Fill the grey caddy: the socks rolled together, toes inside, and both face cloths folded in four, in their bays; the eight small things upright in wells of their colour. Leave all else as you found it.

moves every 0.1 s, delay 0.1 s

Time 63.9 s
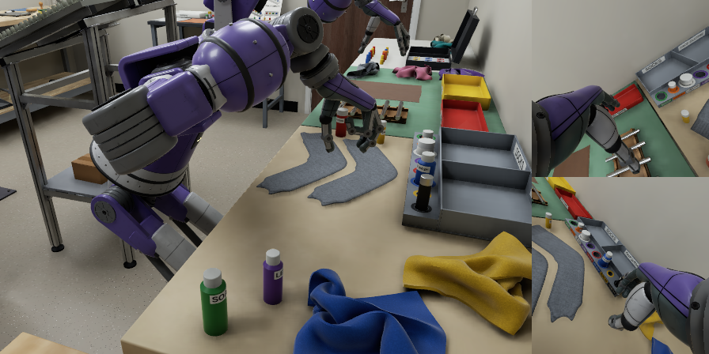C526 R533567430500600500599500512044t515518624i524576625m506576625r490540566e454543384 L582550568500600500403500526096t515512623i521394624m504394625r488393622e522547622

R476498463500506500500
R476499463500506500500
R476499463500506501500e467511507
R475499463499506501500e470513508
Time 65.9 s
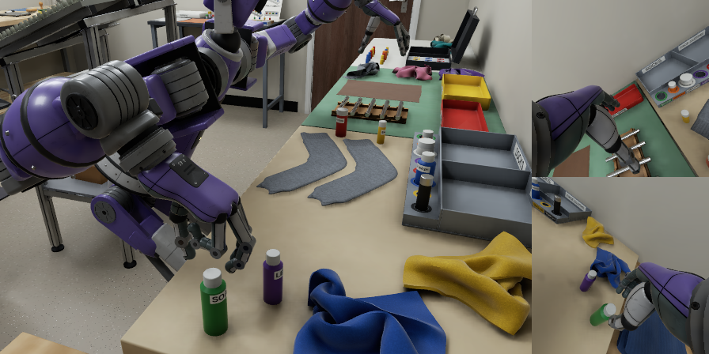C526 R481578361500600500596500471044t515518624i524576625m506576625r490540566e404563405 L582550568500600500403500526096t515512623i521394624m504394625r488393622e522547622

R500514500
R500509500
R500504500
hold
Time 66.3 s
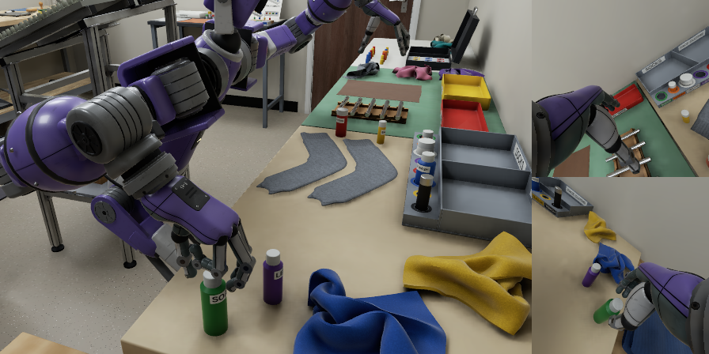C526 R481583361500600500596500471044t515518624i524576625m506576625r490540566e403564406 L582550568500600500403500526096t515512623i521394624m504394625r488393622e522547622

R500500500
hold
Rt500504500i500498500m500497500
R500502500t500506500i500496500m500495500
R500503500t500506500i500496500m500495500
R500502500t500505500i500496500m500495500
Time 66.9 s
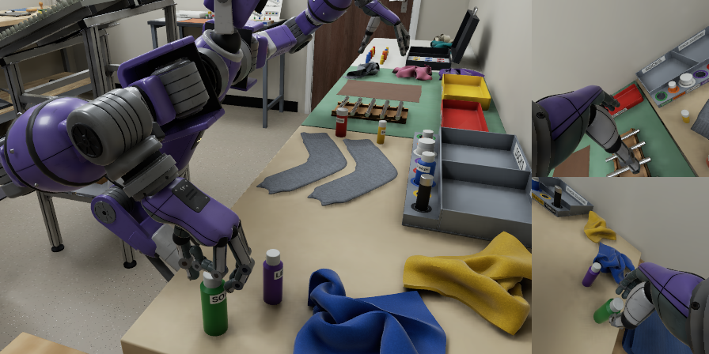C526 R481584361500600500596500471035t515523624i524573625m506572625r490540566e403564406 L582550568500600500403500526096t515512623i521394624m504394625r488393622e522547622

R500501500t500504500i500496500m500495500
Rt500504500i500496500m500495500
Rt500504500i500496500m500495500
Rt500504500i500496500m500495500
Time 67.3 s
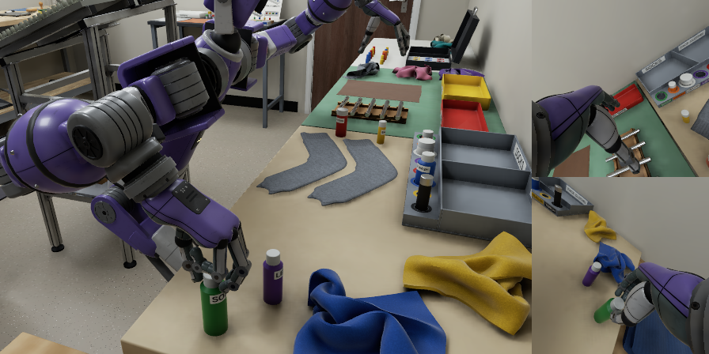C526 R481584361500600500596500471024t515528624i523568625m506566625r490540566e403564406 L582550568500600500403500526096t515512623i521394624m504394625r488393622e522547622

Rt500504500i500496500m500495500
Rt500504500i500496500m500495500
Rt500499500i500496500m500494500
Rt500502499i501500500m500499499
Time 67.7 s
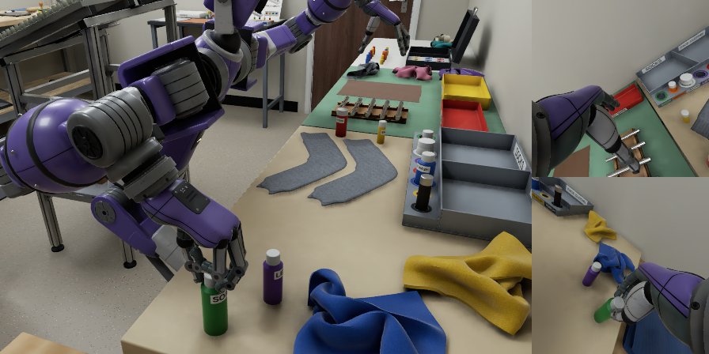C526 R481584361500600500596500471019t515529625i524564625m506562626r490540566e403564406 L582550568500600500403500526096t515512623i521394624m504394625r488393622e522547622

Rt500510497i500499499m500497498r500500499
Rt501517495i499495498m500495497r500500497
Rt501519494i498492497m499492496
Rm499491496r500500497
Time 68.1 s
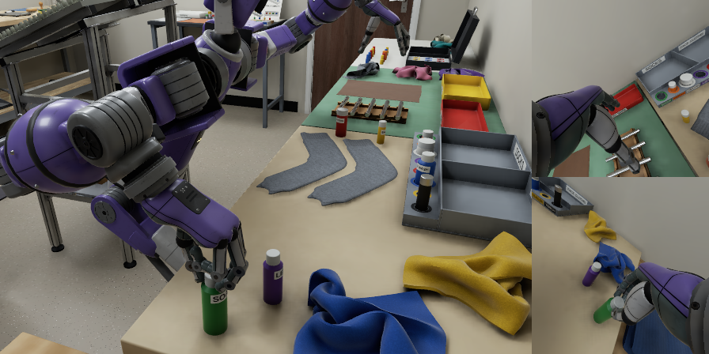C526 R481584361500600500596500471017t515531624i524564625m507562625r490540564e403564406 L582550568500600500403500526096t515512623i521394624m504394625r488393622e522547622

Rt501516495i499492498r500500497
Rt502516495r500500497
Rr500500497
R500496500
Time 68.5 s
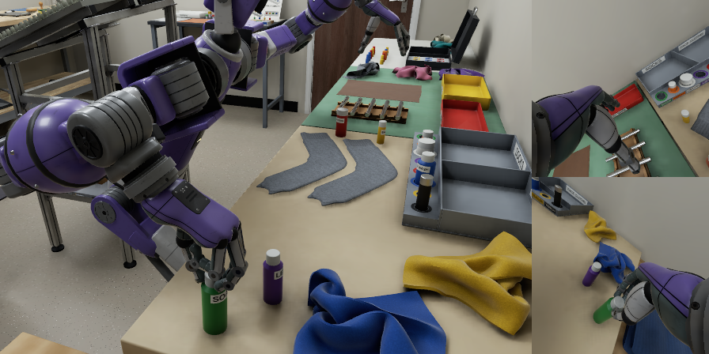C526 R481584361500600500596500471016t515531624i524564625m506561625r490540560e403564406 L582550568500600500403500526096t515512623i521394624m504394625r488393622e522547622

R500490500r500501497
R500484500
R501478500
R501471500t501516495r500501499e509494491
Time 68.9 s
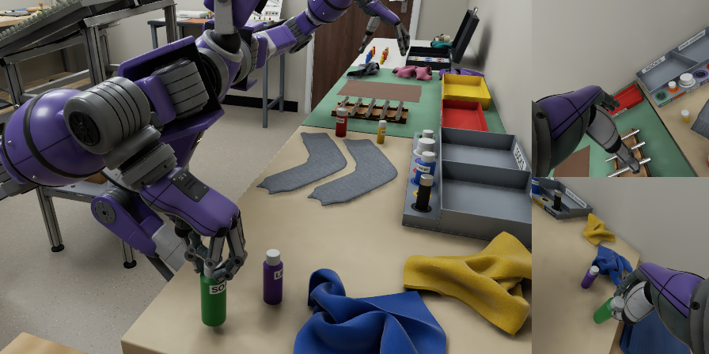C526 R481579361500600500596500471016t515532624i524564625m506560625r490541557e403563405 L582550568500600500403500526096t515512623i521394624m504394625r488393622e522547622

R501466501e512494489
R502464503e513490488
R505465507500499500500i498491497m500493497r500501499e514490488
R511477517500497501500
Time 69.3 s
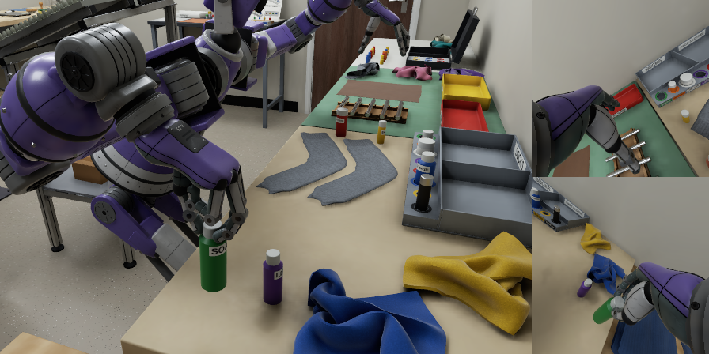C526 R482562362500600500596500471016t515532624i524564625m506560625r490542556e410558399 L582550568500600500403500526096t515512623i521394624m504394625r488393622e522547622

R518488527500496501500
R521497531500496500500
R521499531500495500500
R521500532500495500500
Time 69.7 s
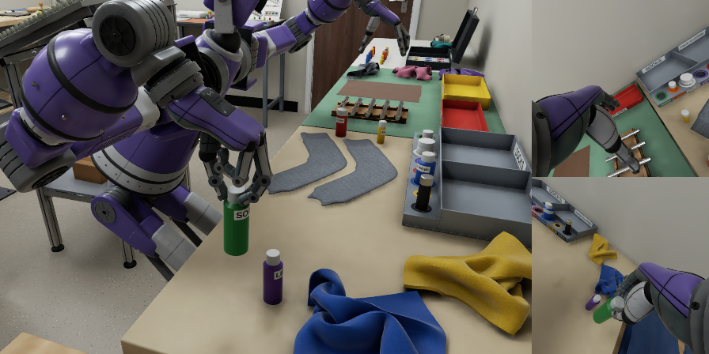C526 R490559375499600499597501478016t515531624i523564625m506560625r490543556e412556397 L582550568500600500403500526096t515512623i521394624m504394625r488393622e522547622

R522500532501495499500e510499494
R522500533501495500500
R521500532500496500500
R522500532500496500500
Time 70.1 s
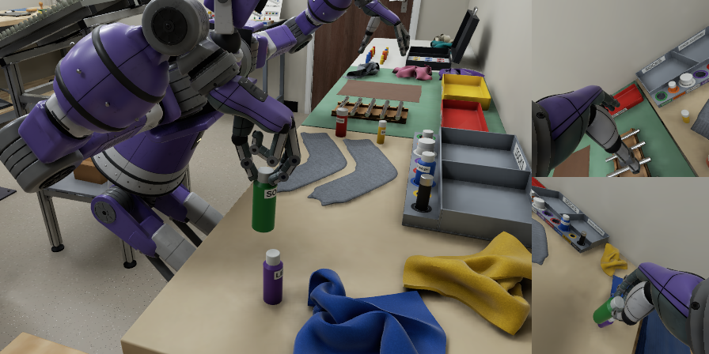C526 R499559388499600499599501484016t515531624i523564625m506560625r490543556e416555395 L582550568500600500403500526096t515512623i521394624m504394625r488393622e522547622

R522500531501495500500
R522501532501495500500
R522501533500495499500
R522501532500496499500
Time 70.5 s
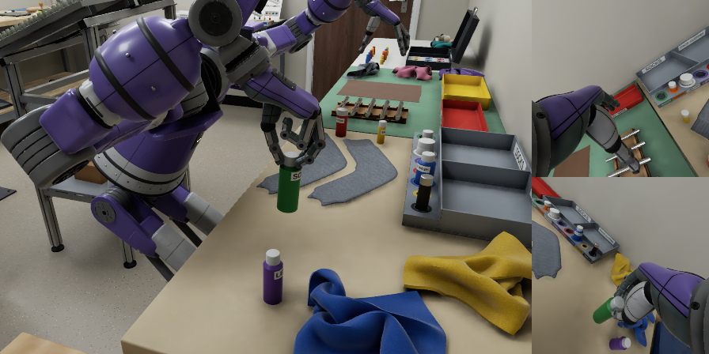C526 R510559404499600499600501492016t515531624i523564625m506560625r490543556e425551390 L582550568500600500403500526096t515512623i521394624m504394625r488393622e522547622

R522501531501496500500
R523501531501496500500
R522502531500496500500
R522502532500495500500
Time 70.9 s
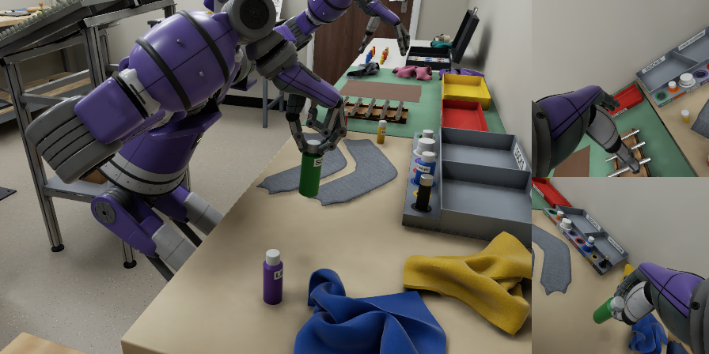C526 R519560416499600500600501497016t515531624i523564625m506560625r490543556e434547387 L582550568500600500403500526096t515512623i521394624m504394625r488393622e522547622

R523501532500495499500
R523502531501496499500e533489498
R523502532501496500500
R522501532500496500500
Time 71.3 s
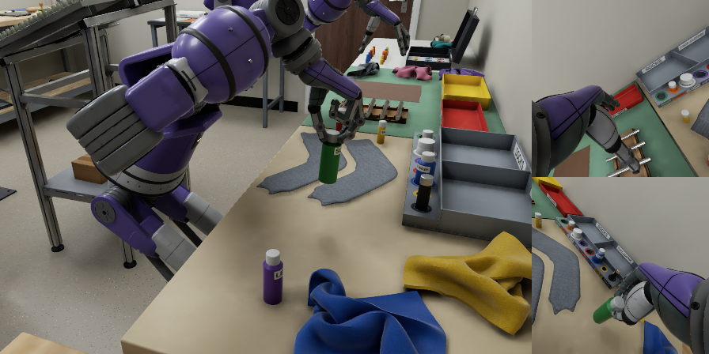C526 R529561429499600500600501504016t515531624i523564625m506560625r490543556e449543385 L582550568500600500403500526096t515512623i521394624m504394625r488393622e522547622

R523502532500496500500
R523502531500496499500
R523502532500496499500
R522502531500496500500e536490509
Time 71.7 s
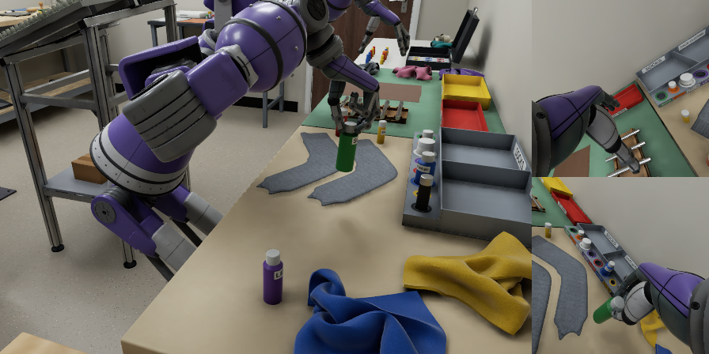C526 R540562445499600500599501510016t515531624i523564625m506560625r490543556e471538387 L582550568500600500403500526096t515512623i521394624m504394625r488393622e522547622

R522502531500496500500e535488512
R522501531500496499500
R523501532501496499500
R523502532501496500500
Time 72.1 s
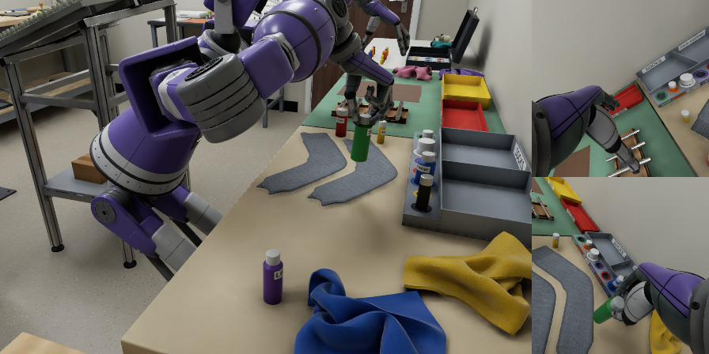C526 R550563459499600500599501517016t515531624i523564625m506560625r490543556e487534393 L582550568500600500403500526096t515512623i521394624m504394625r488393622e522547622

R522502531500496500500
R522502531500495499500t500516495m500493498
R522502532500495499500
R522502531500496500500e527494523
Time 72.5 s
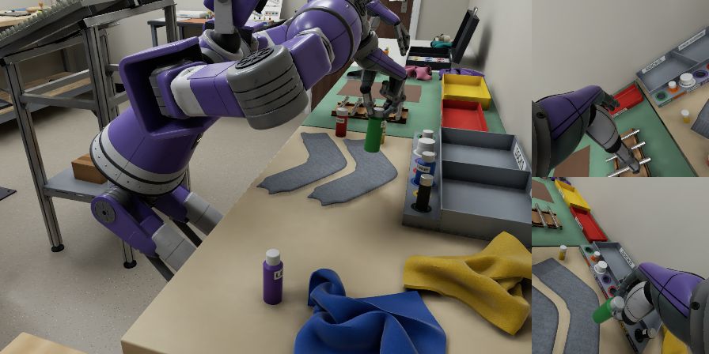C526 R559564471499600500597501523016t515532624i523564625m506560625r490543556e499533400 L582550568500600500403500526096t515512623i521394624m504394625r488393622e522547622

R523502531500496500500
R522501531500496499500
R522502531501496499500
R523502531501496499500
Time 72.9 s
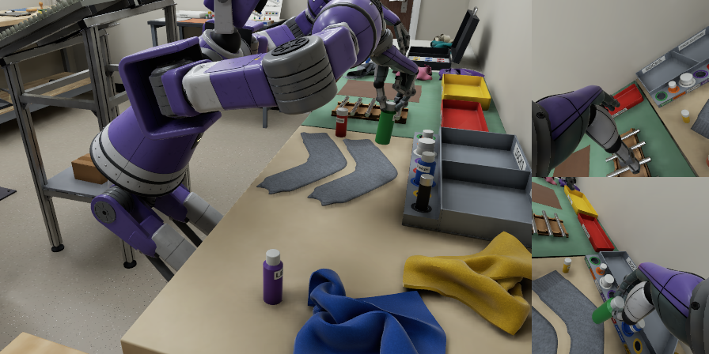C526 R569564485499600499596501529016t514532624i523564625m506561625r490543556e511531411 L582550568500600500403500526096t515512623i521394624m504394625r488393622e522547622

R524503531500496499500
R524503529500497499500e518498528
R524503529500497500500
R525503528500497500500
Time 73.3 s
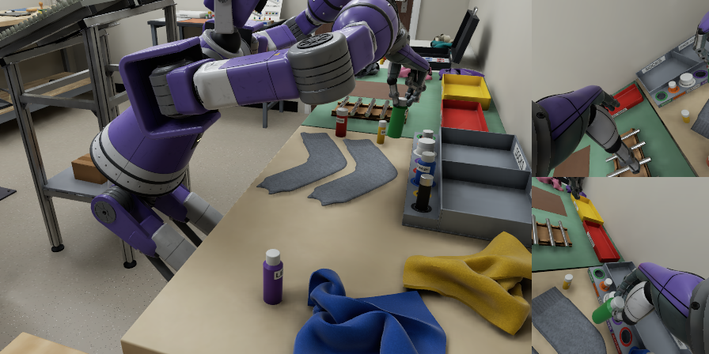C526 R581566500499600499594501534016t514532624i523564625m506561625r490543556e522531427 L582550568500600500403500526096t515512623i521394624m504394625r488393622e522547622

R527504528501497499500
R528505527501497499500
R528506526500497499500
R528506524500498499500
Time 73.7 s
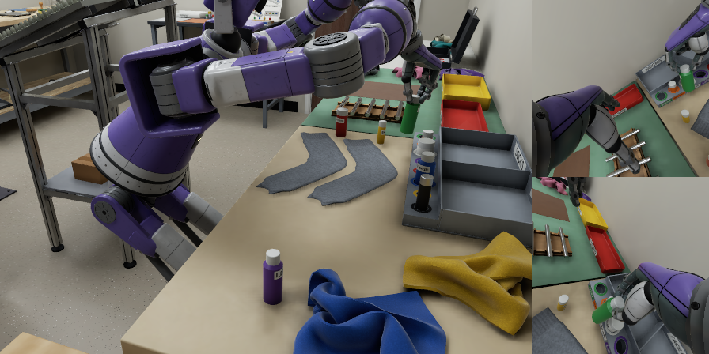C526 R591568511499600500592501538016t514532624i523564625m506561626r490543556e528533438 L582550568500600500403500526096t515512623i521394624m504394625r488393622e522547622

R529506524500498499500
R528506523
R525506521501499499500
R518509515501499499500
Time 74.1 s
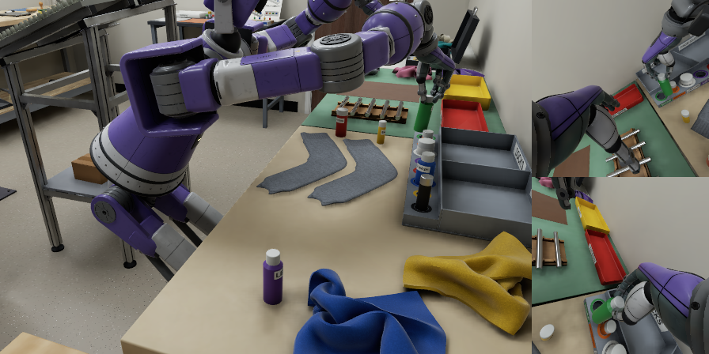C526 R604571521499600500591501541016t514532624i523564625m506561626r490543556e532536455 L582550568500600500403500526096t515512623i521394624m504394625r488393622e522547622

R510513508500499499500e502504515
R505512503
R502508500
Rt502516495m500492496
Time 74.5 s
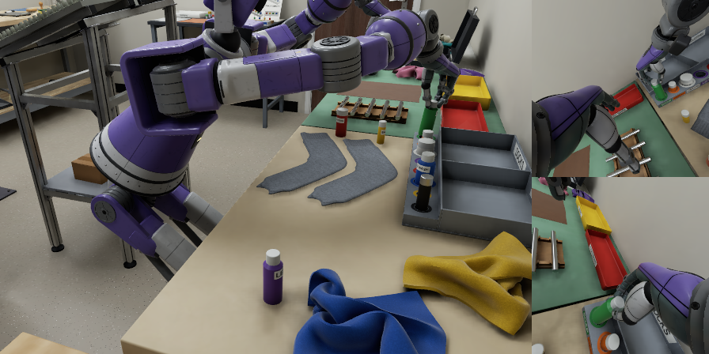C526 R608576525499600500591501542016t514532624i523564625m506561626r490543556e533538463 L582550568500600500403500526096t515512623i521394624m504394625r488393622e522547622

hold
hold
hold
R499500500500500499500
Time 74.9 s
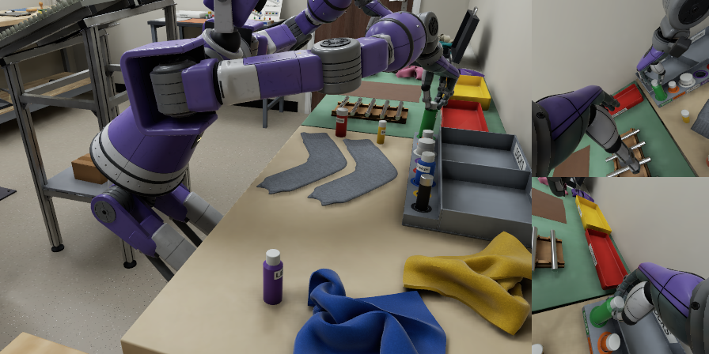C526 R608577525500600500591500542016t515531624i523563625m507560625r490543556e533539463 L582550568500600500403500526096t515512623i521394624m504394625r488393622e522547622

R499500500500500498500
R499500500500500498500
R499500500500500498500
R499500500500500498500
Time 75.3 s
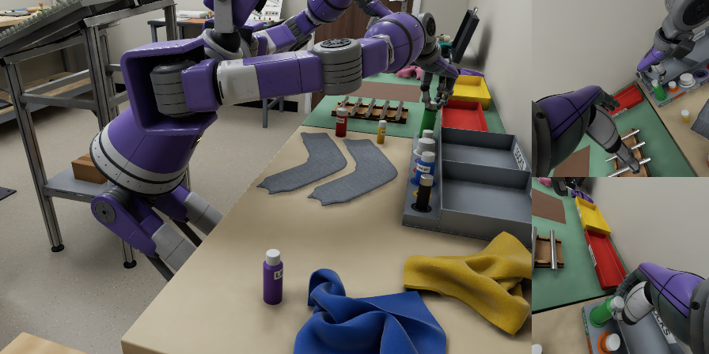C526 R608577525502600500591498542016t515531624i523563625m507560625r490543556e533539461 L582550568500600500403500526096t515512623i521394624m504394625r488393622e522547622

R499501500500500498500
R499502500500500498500
R500503500
R500504500
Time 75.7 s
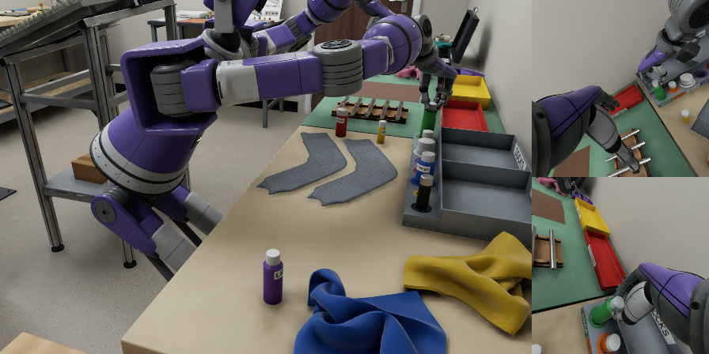C526 R608577525506600500591495542016t515531624i523563625m507560625r490543556e533539459 L582550568500600500403500526096t515512623i521394624m504394625r488393622e522547622

R500504500
R500504500
R500504500
R500504500
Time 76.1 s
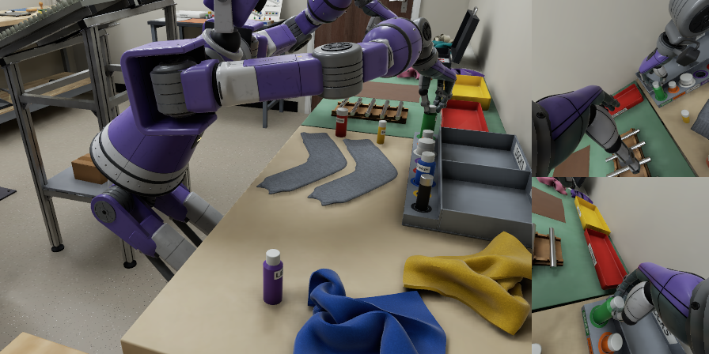C526 R608580525505600500591495542016t515531624i523563625m507560625r490543556e533540459 L582550568500600500403500526096t515512623i521394624m504394625r488393622e522547622

R500504500
R500504500
R500503500
R500504500
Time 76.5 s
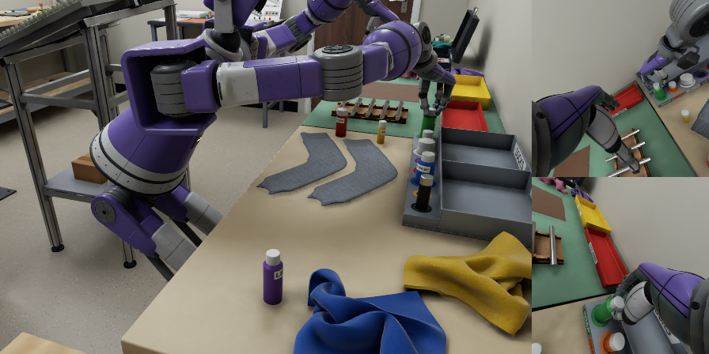C526 R608581525505600500591495542016t515531624i523563625m507560625r490543556e533541459 L582550568500600500403500526096t515512623i521394624m504394625r488393622e522547622

R499504500
R499504500
R500504500
hold
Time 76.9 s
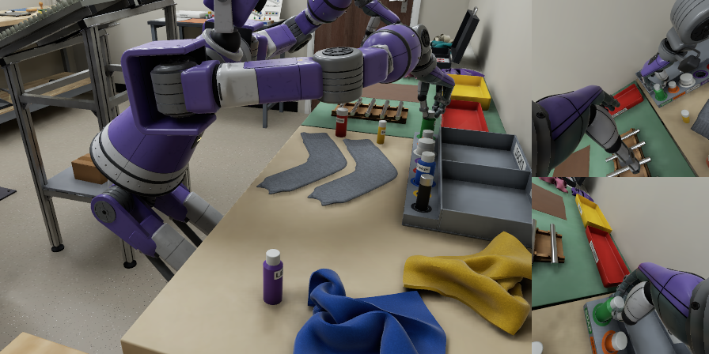C526 R607583525506600500591495542016t515531624i523563625m507560625r490543556e533542458 L582550568500600500403500526096t515512623i521394624m504394625r488393622e522547622

R500500500
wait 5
Rt501510497i500494498m499495498
Rt500502500i500499500m500499500
Rt500499500i500501500m500501500
Rt500499500i499502500m500502500
Rt500499500i499502500m500502500
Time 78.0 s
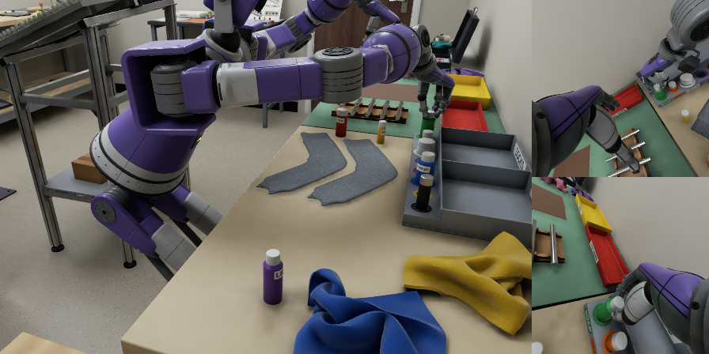C526 R607583525505600500591495542019t515529624i524565625m506561625r490543556e533542458 L582550568500600500403500526096t515512623i521394624m504394625r488393622e522547622

Rt500498500i500502500m500503500
Rt500493500i500506500m500509500r500499502
Rt500493500i500506500m500509500r500499505
Ri500504500r500499506
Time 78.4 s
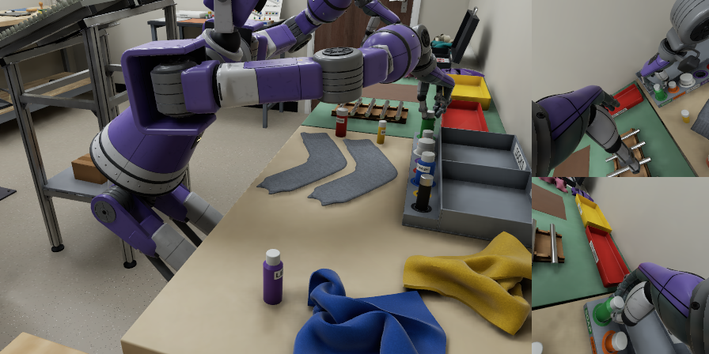C526 R607583525505600500591495542025t515527624i523568625m506566625r490542556e533542458 L582550568500600500403500526096t515512623i521394624m504394625r488393622e522547622

Rr500499506
Rr500499505
hold
Rr500499502
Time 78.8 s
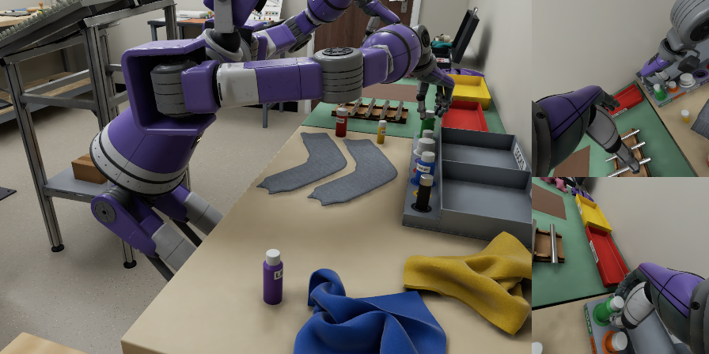C526 R607583525505600500591495542035t515522624i523572625m506572625r490541564e533542458 L582550568500600500403500526096t515512623i521394624m504394625r488393622e522547622

hold
Rr500500501
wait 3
Lr500504501
Li501500500m501500500r500524499
Li502500500m502500500r501558481
